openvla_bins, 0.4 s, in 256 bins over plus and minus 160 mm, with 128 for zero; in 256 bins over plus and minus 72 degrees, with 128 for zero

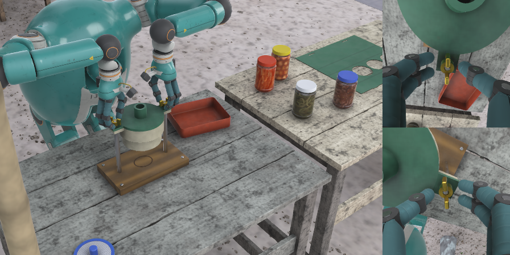R -227 -23 1546, -2 81 58, -46 51 -73, 32, tips 0 -25 145, 12 24 146, -12 24 146. L -84 -81 1627, -1 81 58, -68 -43 59, 32, tips 0 25 145, 12 -24 147, -12 -24 147. Base. Camera 1110, 1 -81 -58

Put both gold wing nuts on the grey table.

130 128 128 128 128 128 64 128 128 128 128 128 128 128 128 128 128 128 129 128 128 128 65 128 128 128 128 128 128 128 128 128 128 128 128
